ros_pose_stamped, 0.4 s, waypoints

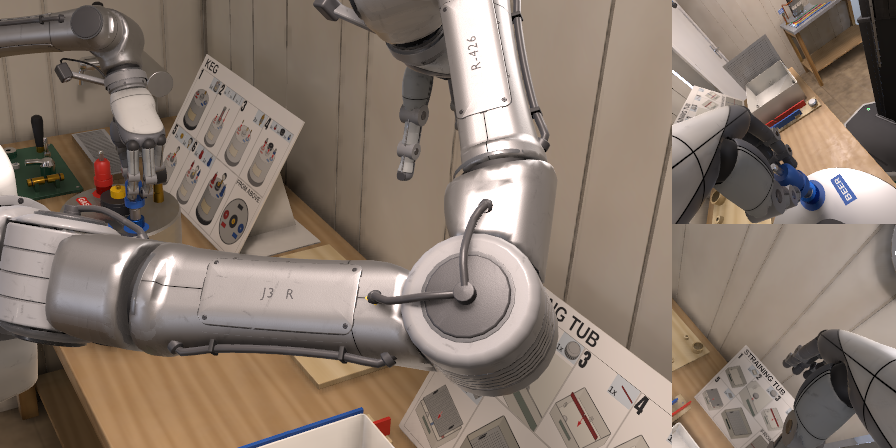R 499 -332 538, 0 0 -100, 100 0 0, 104, tips 9 -10 133, 25 112 135, 7 113 135, -11 113 131. L 504 254 277, -3 0 -100, 25 97 -1, 17, tips 16 -33 134, 26 -66 135, 7 -66 135, -11 -46 60. Base. Camera -288 -939 980, 63 61 -48, 70 -71 3
right_pose: {position: {x: 0.4994, y: -0.3319, z: 0.5384}, orientation: {x: -0.707, y: -0.707, z: 0.001, w: 0.001}}
right_gripper: {position: 0.1037}
right_thumb: {thumb_x: 0.0088, thumb_y: -0.0100, thumb_z: 0.1331}
right_index: {index_x: 0.0249, index_y: 0.1122, index_z: 0.1349}
right_middle: {middle_x: 0.0065, middle_y: 0.1127, middle_z: 0.1353}
right_ring: {ring_x: -0.0114, ring_y: 0.1131, ring_z: 0.1313}
left_pose: {position: {x: 0.5036, y: 0.2544, z: 0.2771}, orientation: {x: -0.128, y: -0.992, z: 0.001, w: 0.017}}
left_gripper: {position: 0.0168}
left_thumb: {thumb_x: 0.0157, thumb_y: -0.0330, thumb_z: 0.1336}
left_index: {index_x: 0.0264, index_y: -0.0663, index_z: 0.1355}
left_middle: {middle_x: 0.0073, middle_y: -0.0659, middle_z: 0.1350}
left_ring: {ring_x: -0.0107, ring_y: -0.0464, ring_z: 0.0600}
base: {forward: 0.0000, left: 0.0000, turn_left: 0.000}

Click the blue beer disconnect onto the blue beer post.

right_pose: {position: {x: 0.4991, y: -0.3324, z: 0.5384}, orientation: {x: -0.707, y: -0.707, z: 0.000, w: 0.001}}
left_pose: {position: {x: 0.5043, y: 0.2546, z: 0.2730}, orientation: {x: -0.128, y: -0.992, z: 0.000, w: 0.019}}
left_gripper: {position: 0.0021}
left_thumb: {thumb_x: 0.0167, thumb_y: -0.0611, thumb_z: 0.1226}
left_index: {index_x: 0.0234, index_y: -0.0507, index_z: 0.1301}
left_middle: {middle_x: 0.0063, middle_y: -0.0529, middle_z: 0.1292}
left_ring: {ring_x: -0.0106, ring_y: -0.0455, ring_z: 0.0606}
base: {forward: 0.0005, left: 0.0007, turn_left: -0.001}
